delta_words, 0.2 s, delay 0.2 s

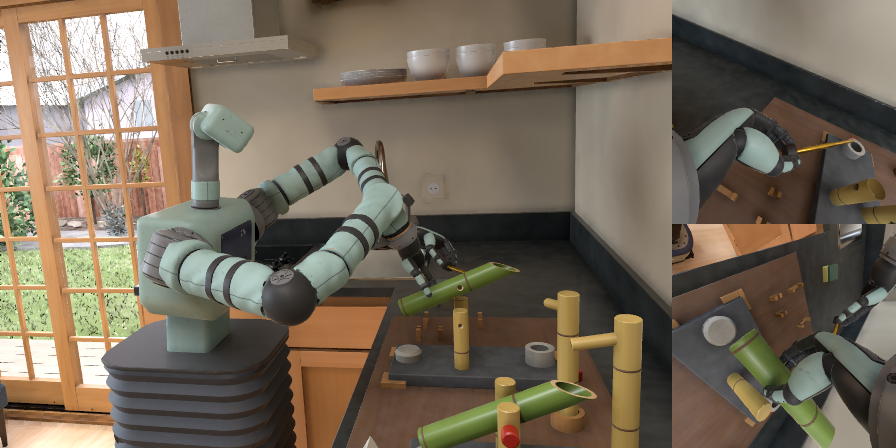R 165 362 1129, 39 79 -48, 31 37 87, 32, tips 14 17 105, 17 62 106, 3 62 105. L 229 350 1300, 24 58 -78, -84 -28 -47, 16, tips 13 -25 104, 18 -53 105, 3 -54 105. Base. Camera 538, -1 18 98, 100 6 0

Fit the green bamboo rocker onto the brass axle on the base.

R down 35 cw 2 tipright 2 close 14t501513498i499491498m500496499 L right 33 up 9 away 6 tipnear 1 cw 17 close 15t501489497i500506498m500504499 B500500500
